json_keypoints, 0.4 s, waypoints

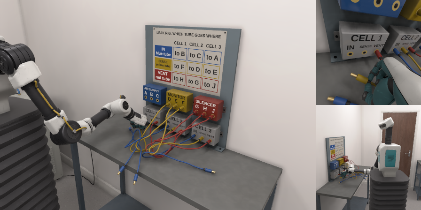R 511 -415 31, 31 21 -93, 58 -81 1, 0, tips 18 37 106, 19 57 107, 7 45 63, -10 42 56, -22 42 51. Base. Camera -557 -994 636, 86 37 -36, 40 -91 1
{"arm": {"points": [473.6, -440.3, 142.2, 505.0, -407.2, 30.8, 516.7, -423.4, 31.0], "thumb": [17.6, 37.0, 105.7], "index": [18.5, 57.2, 107.0], "middle": [6.8, 44.9, 62.9], "ring": [-9.8, 42.3, 56.2], "little": [-21.9, 41.7, 51.1]}, "base": [0.0, 0.0, 0.000]}

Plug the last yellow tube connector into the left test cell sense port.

{"arm": {"points": [459.9, -424.4, 142.6, 508.9, -400.8, 35.2, 515.3, -420.1, 35.8], "thumb": [17.6, 40.0, 104.7], "index": [19.5, 54.2, 106.0], "middle": [6.8, 44.9, 63.0], "ring": [-9.9, 42.5, 56.0], "little": [-21.5, 41.7, 51.0]}}
